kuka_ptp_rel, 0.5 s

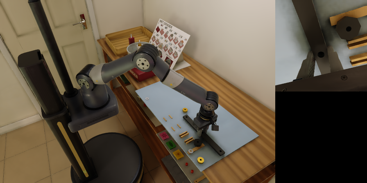R joints 47 68 49 0 63 -137, 475 -452 29, 0 0 -100, -100 0 0, 28. Torso joints 515. Base. Camera -44 -858 841, 31 70 -65, 89 -46 -7

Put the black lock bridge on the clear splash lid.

PTP_REL {A1 -5.49, A2 -12.80, A3 16.27, A4 -0.02, A5 -3.54, A6 5.02}
GRIP(0.5)
